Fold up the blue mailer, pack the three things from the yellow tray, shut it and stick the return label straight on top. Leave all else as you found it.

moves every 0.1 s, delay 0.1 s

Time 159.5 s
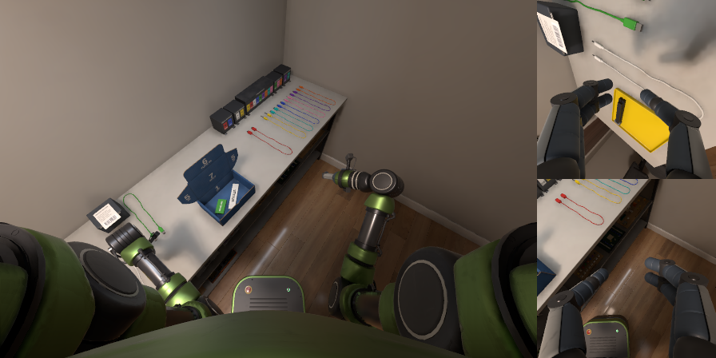C558 R569662358500574567600498503050t500466646i512533647m488533646e559657248 L370706285441580510569557456038t500528646i512473647m488473647e459656236 E500558

L464502446492497496500
L460502449492498495500
L454503455492500493500
L448503461492502492500
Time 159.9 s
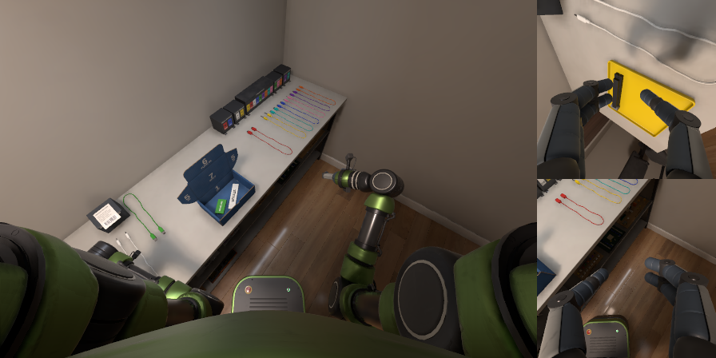C558 R569662358500574567600498503050t500466646i512533647m488533646e559657249 L358707266445584502573549453037t500528646i512473647m488473647e455657242 E500558

L443502468493504490500
L440502474493506488500
L437502480494508486500
L440502485494508486500
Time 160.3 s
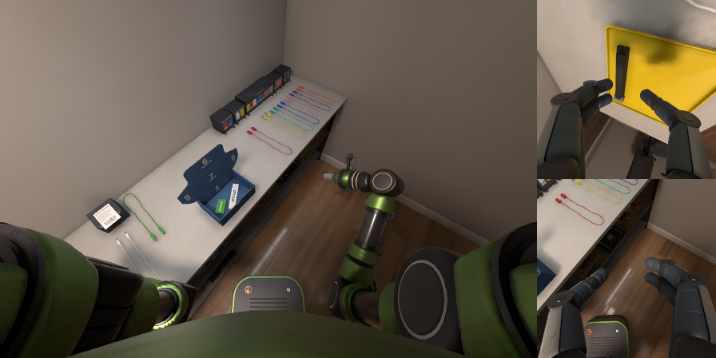C558 R569662358500574567600498503050t500466646i512533647m488533646e559657249 L339708254456590496576535445037t500528646i512473647m488473647e434656248 E500558

L458500490496506490500
hold
hold
L502498499
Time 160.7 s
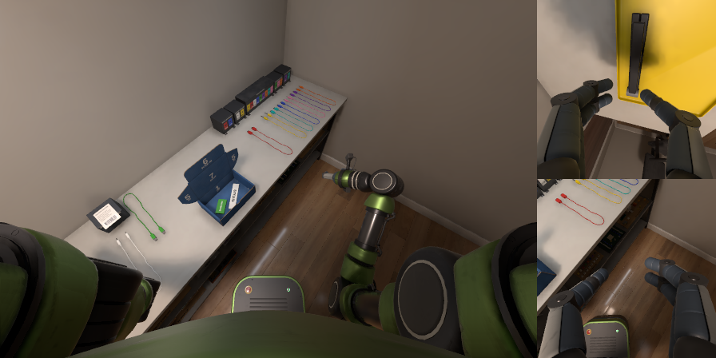C558 R570662358500574567600497503050t500466646i512533647m488533646e560657249 L323709250468595495575522438037t500528646i512473647m488473647e413650250 E500558

hold
hold
hold
L498518499501499494500t500499500m500501500
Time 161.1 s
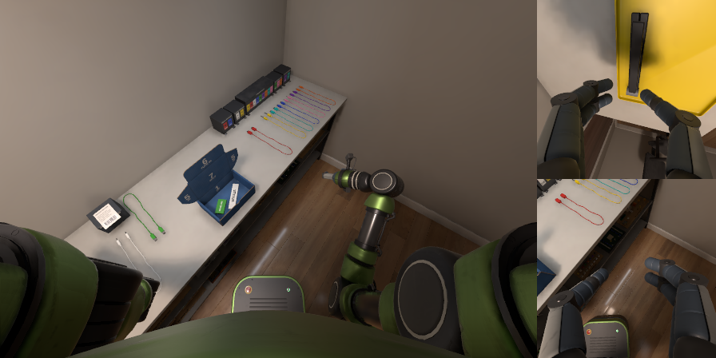C558 R569662358500574567600498503050t500466646i512533647m488533646e559657249 L323709250468594494575522438037t500528646i512473647m488473647e412650250 E500558

L496535498502498488500
L495545498503498484500
L496544498503498485500
L499536499502499489500
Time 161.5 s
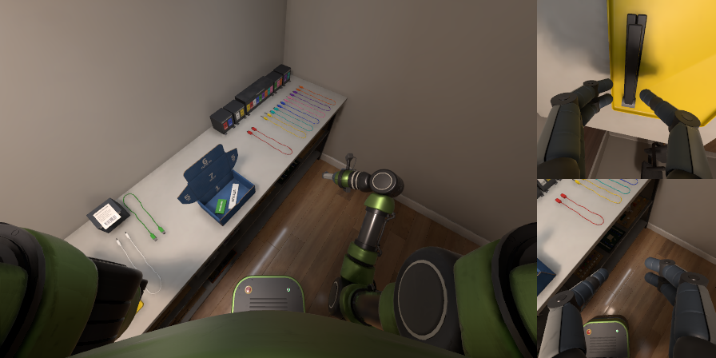C558 R569662358500574567600497503050t500466646i512533647m488533646e559657249 L321721249482598496579512440036t500527646i512473647m488474647e399643251 E500558

L501526499
L503514499
hold
hold
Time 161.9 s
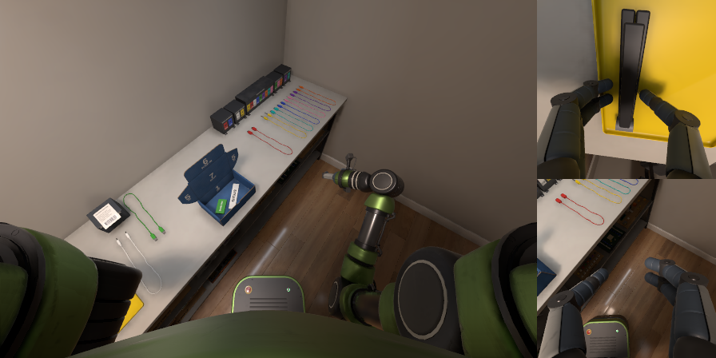C558 R569662358500574567600497503050t500466646i512533647m488533646e559657249 L322730249489599497580507440036t500527645i512473647m488474647e392639252 E500558

Lt500497500i500504500m500504500
L501502500t500496500i500505500m500505500
L500502500i500505500m500505500
Lt500496500i500505500m500505500
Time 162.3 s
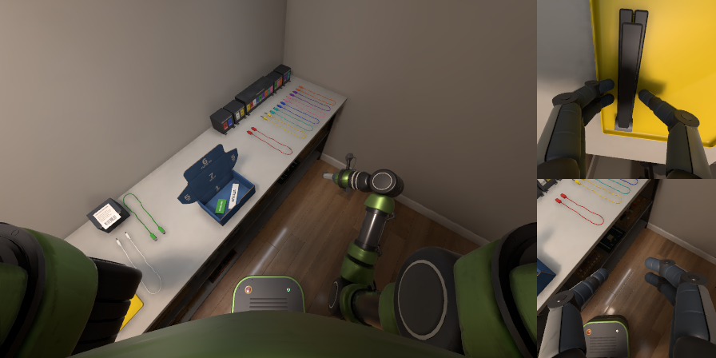C558 R569662358500574567600497503050t500466646i512533647m488533646e559657249 L321730249489599497580507440031t500525645i512476647m488477647e392639252 E500558

Lt500496501i500505500m500505500
Li500505500m500505500
Lt500496500i500505500m500505500
Lt500497499i500502499m500502499
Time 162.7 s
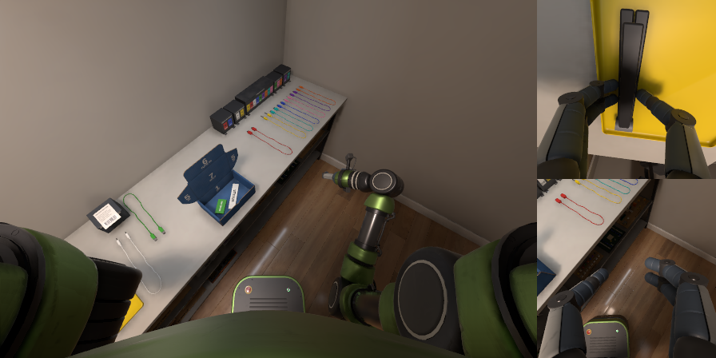C558 R569662358500574567600498503050t500466646i512533647m488533646e559657249 L321730249489599497580507440023t500522646i512481647m488482647e391638252 E500558

Lt500491497i500506498m500506498
Lt500485494i500510496m500511496
Lt500484494i500512496m500512496
Lm500513495
Li500512496
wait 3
L501500500
L501493499
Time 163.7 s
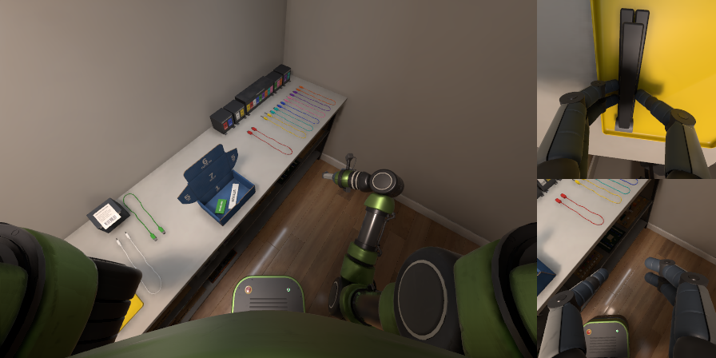C558 R569662358500574567600497503050t500466646i512533647m488533646e559657249 L321730249489599497580507440020t500520644i512482646m488483646e391638252 E500558

L501483499500500502500
L501469499499500507500
L503460500498501512500
L504454500498502515500
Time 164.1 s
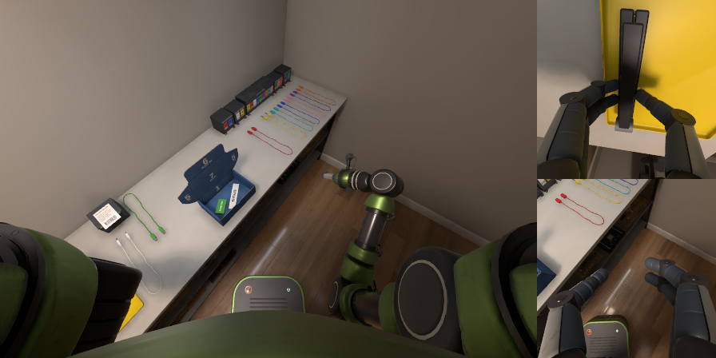C558 R570662358500574567600497503050t500466646i512533647m488533646e560657248 L322723249484599496579511440020t500520644i512482646m488483646e397642251 E500558

L504454499498502516500
L503467499498501511500
hold
hold
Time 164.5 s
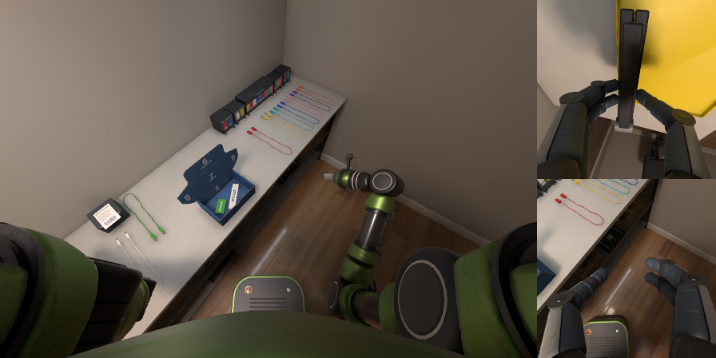C558 R569662358500574567600498503050t500466646i512533647m488533646e559657249 L322709249468595494576522438020t500520644i512482646m488483646e410649250 E500558

hold
hold
L518497513503498507500
L536495528505496513500
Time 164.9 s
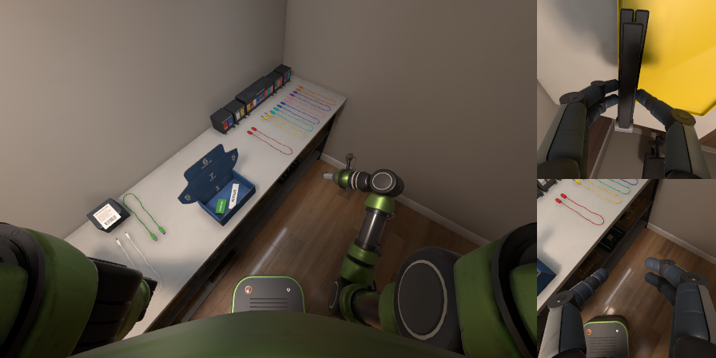C558 R569662358500574567600497503050t500466646i512533647m488533646e560657249 L322709250468594494576522438020t500520644i512482646m488483646e412650250 E500558

L550495538507495515500
L551494540507495515500
L550495540508496512500
L549496540508497510500
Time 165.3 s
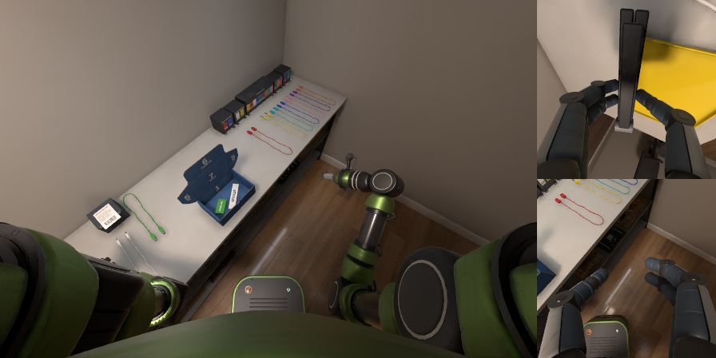C558 R569662358500575567600497503050t500466646i512533647m488533646e559657248 L337707263451587498573540445020t500520644i512482646m488483646e431655249 E500558

L548497539508498508500
L548497539509498507500
L548497539509499505500
L549496540509499504500
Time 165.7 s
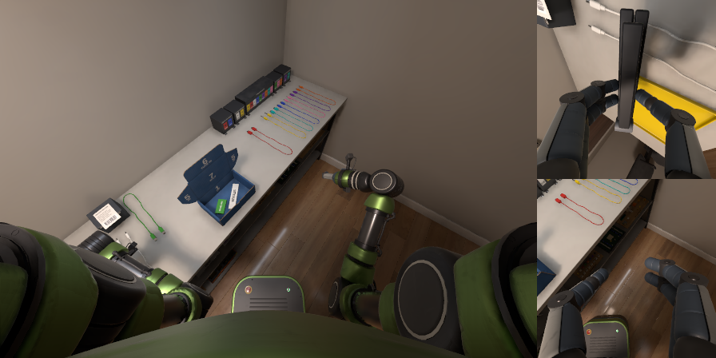C558 R569662358500574567600497503050t500466646i512533647m488533646e559657248 L357706280442581506570554453020t500520644i512482646m488483646e452657242 E500558

L549496540509500503500
L548497540509500502500
L547497540509501500500
L547497540509501499500
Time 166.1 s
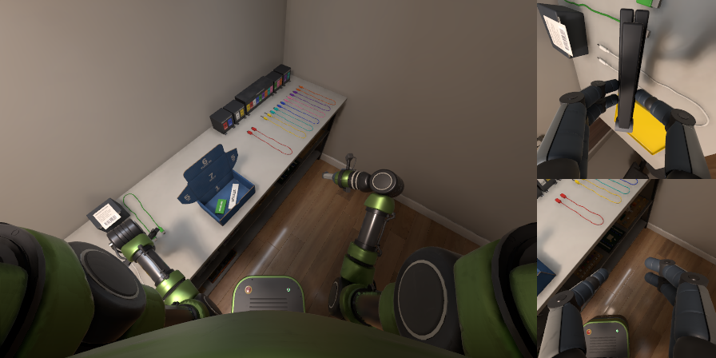C558 R569662358500574567600497503050t500466646i512533647m488533646e559657248 L371705293439578513568560458020t500520644i512482646m488483646e457656237 E500558

L548498540509501498500
L548498541509500497500
L548498541509500496500
L547498541508500496500
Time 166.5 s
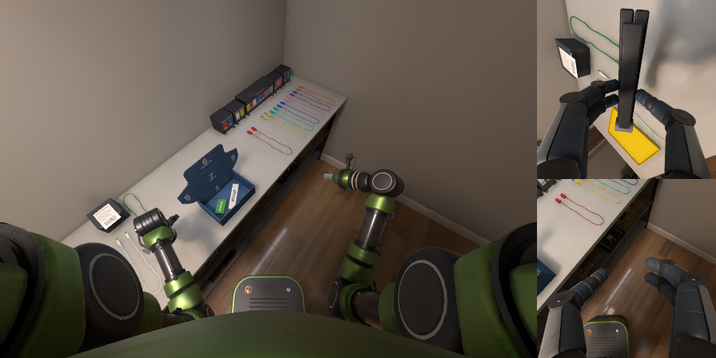C558 R569662358500574567600497503050t500466646i512533647m488533646e559657248 L389704308440578521569563465020t500520644i512482646m488483646e457655231 E500558

L547498541508500495500
L547498541507499494500
L547498541506498493500
L547498542506496492500
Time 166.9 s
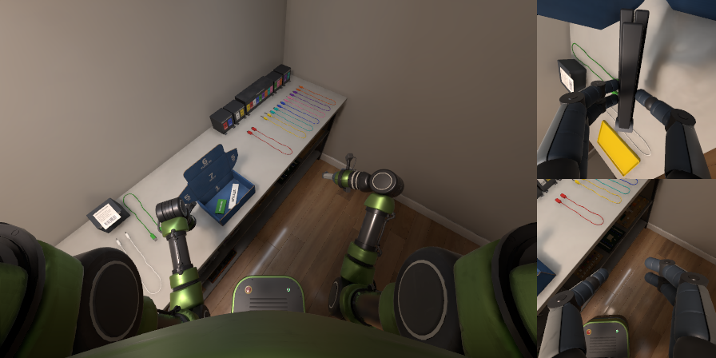C558 R569662358500574567600497503050t500466646i512533647m488533646e559657248 L406703323444579527573562471020t500520644i512482646m488483646e452656231 E500558

L547498542505495491500
L547498542504494491500
L547498543503494490500
L547498543502493490500
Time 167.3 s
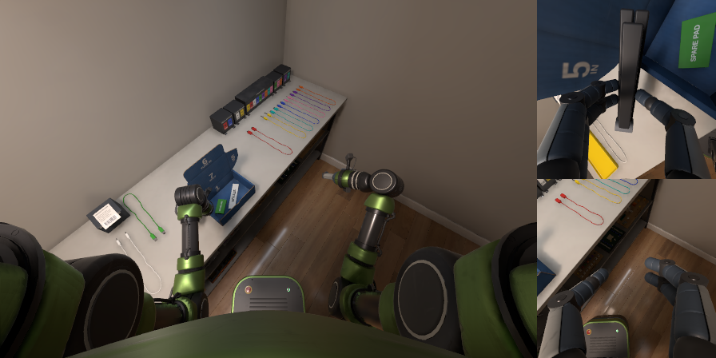C558 R569662358500574567600497503050t500466646i512533647m488533646e559657248 L423703338450582528581555480020t500520644i512482646m488483646e448657240 E500558

L547498542500492490500
L547498542498490490500
L547499542496489489500
L546500541494489489500
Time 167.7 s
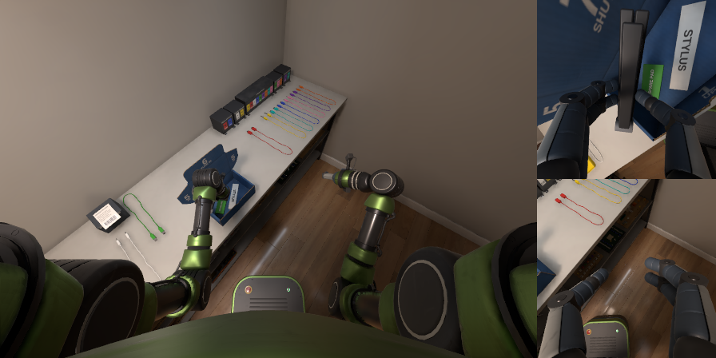C558 R569662358500574567600497503050t500466646i512533647m488533646e559657248 L442703356459589521589544490020t500520644i512482646m488483646e447656260 E500558

L539507535492491489500
L529517527490493489500
L516532516488496488500
L505541507487498488500
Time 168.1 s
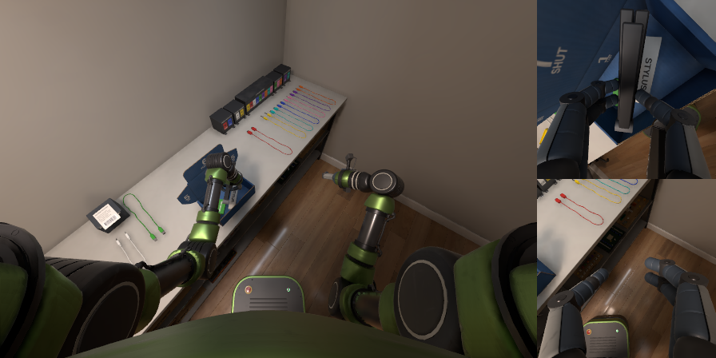C558 R569662357500575567600498503050t500466646i512533647m488533646e558657248 L454709366470595506595531495020t500520644i512482646m488483646e449651277 E500558

L499544501489500489500
L498539500491500491500
L499530499495500494500
L500520499t500489497i500510497m500510497
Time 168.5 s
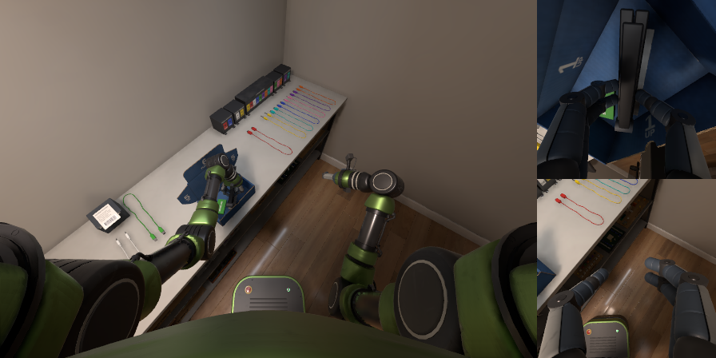C558 R569662357500574567600497503050t500466646i512533647m488533646e559657248 L454724366481598493598519492020t500520644i512482646m488483646e447647287 E500558

L500509499t500496499i500503499m500503499
L500500499t500501500i500499500m500499500
Lt500502500i500498500m500498500
Lt500504500i500497500m500497500
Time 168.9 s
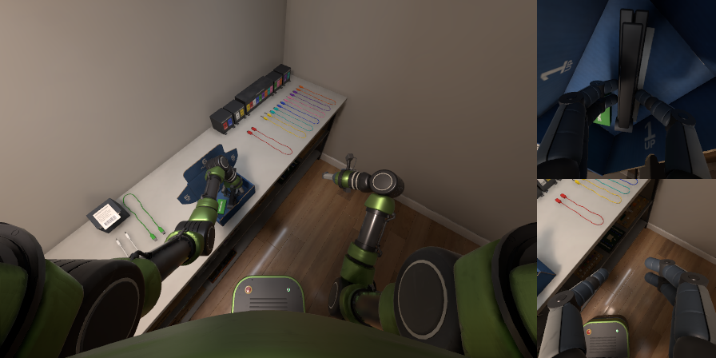C558 R569662357500574567600498503050t500466646i512533647m488533646e559657248 L454726367482598493598518492023t500521645i512481647m488481647e447646288 E500558

Lt500504500i500496500m500496500
Lt500504500i500495500m500494500
hold
hold
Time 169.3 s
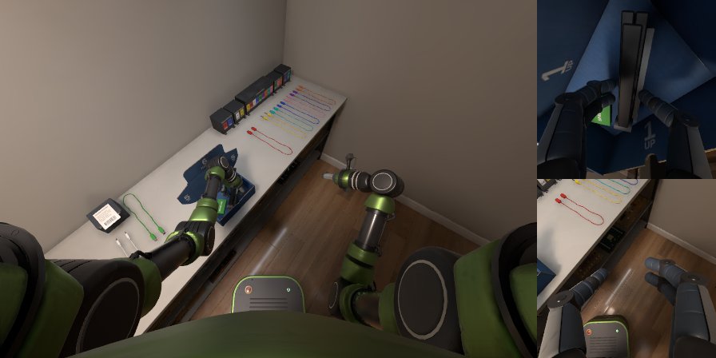C558 R569662357500574567600498503050t500466646i512533647m488533646e559657248 L454726366482598493598518492032t500526645i512476647m488476647e447646288 E500558

Lt500500501
R498499499501499499500t500499500i500501500m500501500 L500497499t500501501i500499500
R488499501503496494500 L499487499
R478499504505492488500 L499474500502500502500
R471499506506489484500t500499500i500501500m500501500 L499460499506500506500
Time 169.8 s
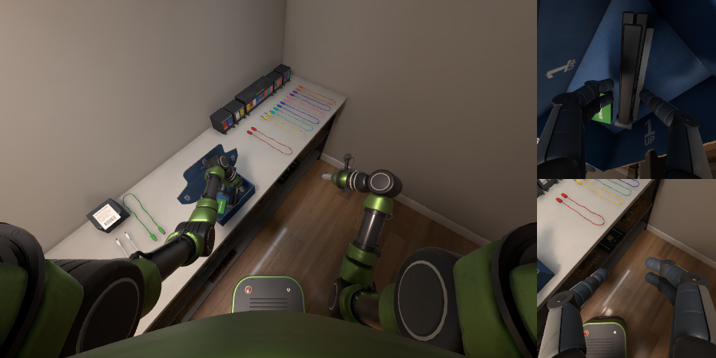C558 R567662358501573568600493506051t500465646i512534647m488533646e558657247 L454724366482598493598518492035t500527646i512475647m488474647e447647287 E500558

R468499506507488483500t500499500m500501500 L500452498511500509500t500501500i500498500m500498500
R468499506507488483500i500501500 L499452494514501509500
R469500505507488483500t500498500i500502500m500502500 L498455491516503506500t500503500i500497500m500497500
R469500506507487483500 L495461486517505501500t500503500i500497500m500497500
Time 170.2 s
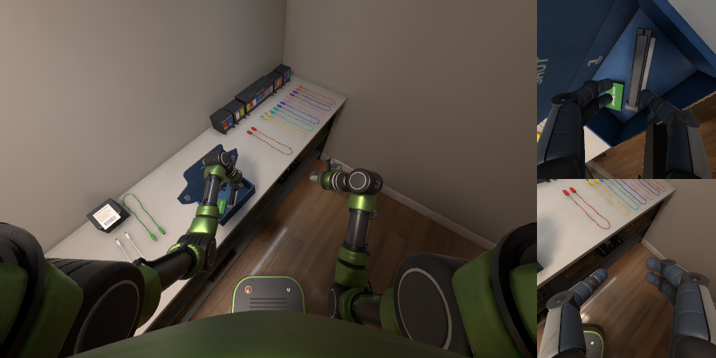C558 R555662361506565575593469520053t500464646i512534647m488534646e558657245 L453706366472595509596529495038t500528646i512473647m488473647e448652275 E500558

R469500506507487483500 L494465484517508496500t500503500i500497500m500497500
R469501506506487483500 L492468481517509494500t500504500i500496500m500496500
R469501506506488484500t500499500i500501500m500502500 L491468480516510494500
R470502507507487484500 L491467478516510494500t500505500i500495500m500495500
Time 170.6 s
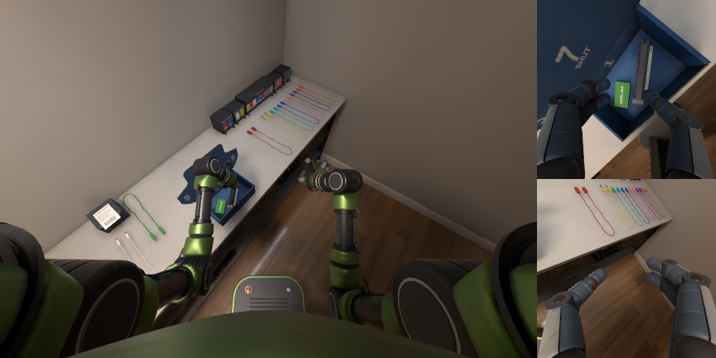C558 R545662363507559581582450529055t500463646i512536646m488535646e558657245 L452695361478593529596525492045t500532646i512469647m488469647e447655264 E500558

R470502506507487484500t500498500i500502500 L491466477517510495500t500503500i500497500m500497500
R471502506507487483500 L490465476517510496500t500506500i500494500m500494500
R470502506507487483500m500501500 L490464475517510496500t500503500i500497500m500497500
R470503506506487483500 L489464475518510497500t500506500i500493500m500494500
